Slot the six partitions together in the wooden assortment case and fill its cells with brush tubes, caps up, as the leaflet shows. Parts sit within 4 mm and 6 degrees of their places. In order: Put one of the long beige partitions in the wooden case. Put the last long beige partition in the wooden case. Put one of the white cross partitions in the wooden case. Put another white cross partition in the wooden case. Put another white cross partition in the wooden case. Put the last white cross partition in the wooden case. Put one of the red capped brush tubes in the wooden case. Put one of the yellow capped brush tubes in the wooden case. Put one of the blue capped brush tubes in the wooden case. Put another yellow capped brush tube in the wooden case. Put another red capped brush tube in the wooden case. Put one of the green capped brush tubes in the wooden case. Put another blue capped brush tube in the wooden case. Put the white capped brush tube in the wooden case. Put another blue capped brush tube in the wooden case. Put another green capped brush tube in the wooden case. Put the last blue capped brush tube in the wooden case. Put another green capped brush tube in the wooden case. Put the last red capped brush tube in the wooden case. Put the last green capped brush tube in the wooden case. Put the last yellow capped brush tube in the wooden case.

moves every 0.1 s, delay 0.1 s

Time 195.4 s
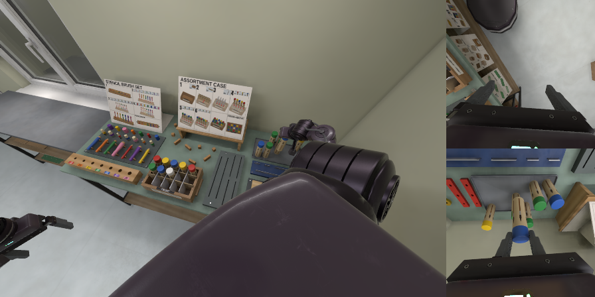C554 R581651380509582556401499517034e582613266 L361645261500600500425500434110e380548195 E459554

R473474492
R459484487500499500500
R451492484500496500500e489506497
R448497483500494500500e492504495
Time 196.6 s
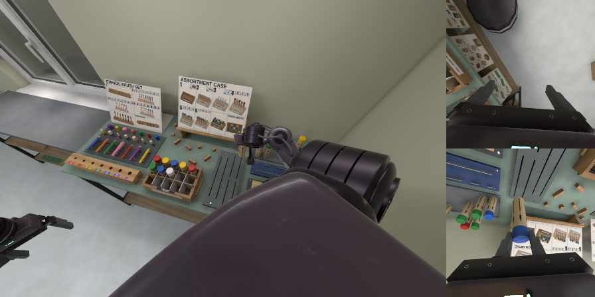C554 R519643361493582556401500488034e580615268 L361645261500600500425500434110e381548195 E459554

R449500483500490500500
R449500484500491500500
R449500484500491501500
R449500483500490501500
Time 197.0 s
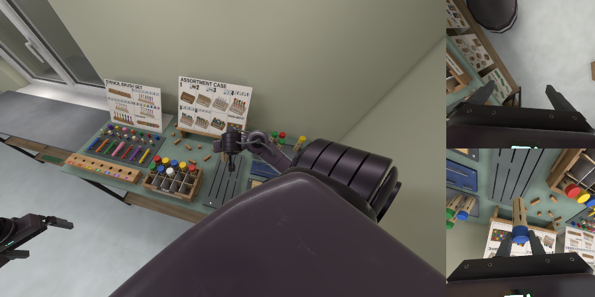C554 R498644355487582555403501476034e580614279 L361645261500600500425500434110e381548195 E459554

R449500482500490500500
R449500483500491500500
R448500483500491501500
R448499482499490501500
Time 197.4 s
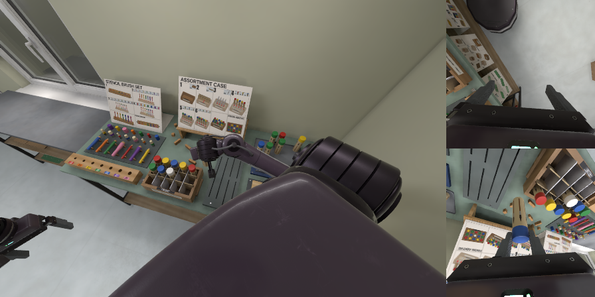C554 R475644347479582553407501463034e571616293 L362645260500600500425500434110e381548194 E459554

R449499483499491501500
R451499483500493501500
R458499485500495500500
R467499488500497500500
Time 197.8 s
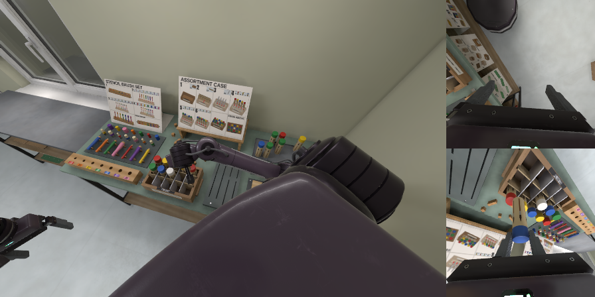C554 R451644339473583550413501451034e552617304 L362645260500600500425500434110e381548194 E459554

R479500492
R490500496500499501500
R498499498
hold
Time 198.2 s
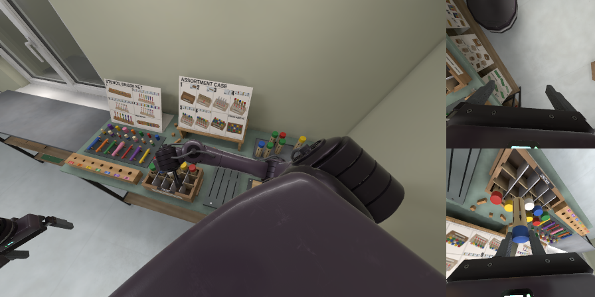C554 R444644337472582549413501450034e547617306 L362645260500600500425500434110e382548194 E459554

R502499500
hold
hold
hold
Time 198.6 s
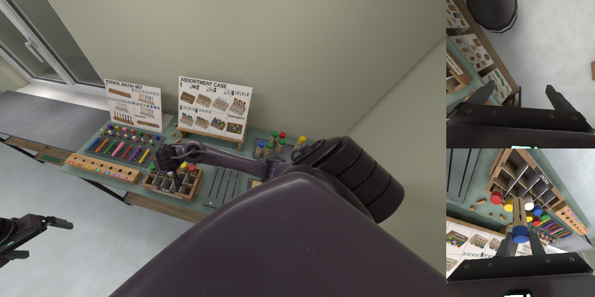C554 R444644337472582549414500450034e547617306 L362645260500600500425500434110e381548194 E459554

hold
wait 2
R502507500
R502517500500501501500
R501530500e504486523
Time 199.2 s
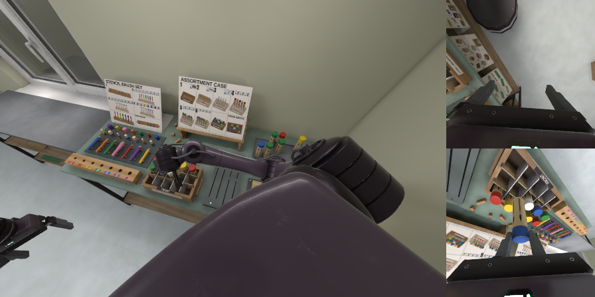C554 R444646337472582549413500450034e548615309 L362645260500600500425500434110e381548194 E459554

R501540500e502482526
R502547500499499500500e499482524
R502548499
R502542500
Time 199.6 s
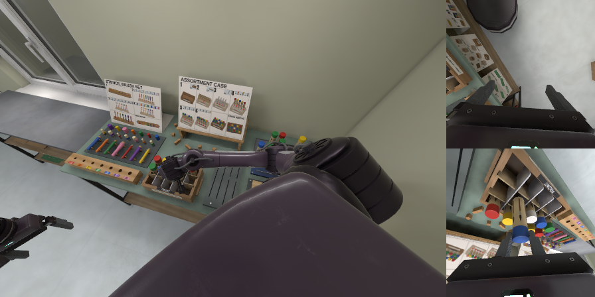C554 R444665337472582549413500451034e548608319 L362645260500600500425500434110e381548194 E459554

R502533499
R502521499
R502511499
R501504499
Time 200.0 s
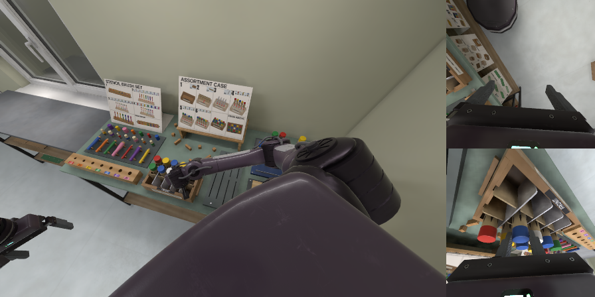C554 R445678337472583549413500450034e546606321 L362645260500600500425500434110e381548194 E459554

hold
hold
hold
R501501499500500500510
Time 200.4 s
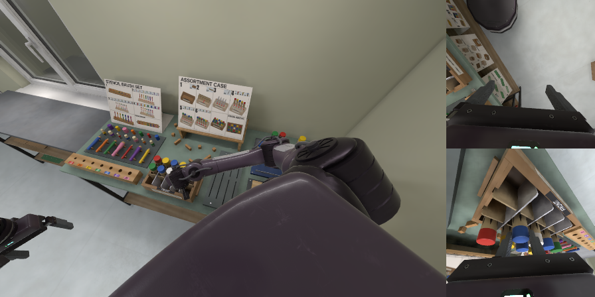C554 R444679337471582549413500450034e546606321 L362645260500600500425500434110e381548194 E459554

R501501499500500500508
hold
hold
hold
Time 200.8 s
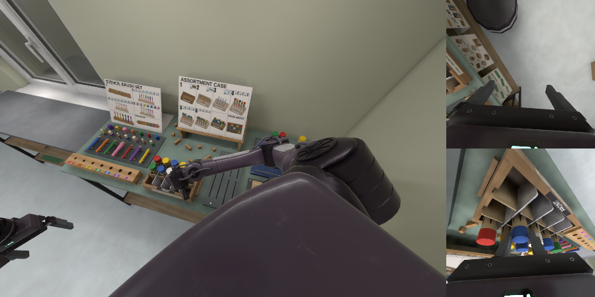C554 R444679337472582549413500450044e546606321 L362645260500600500425500434110e381548194 E459554

hold
hold
hold
hold
hold
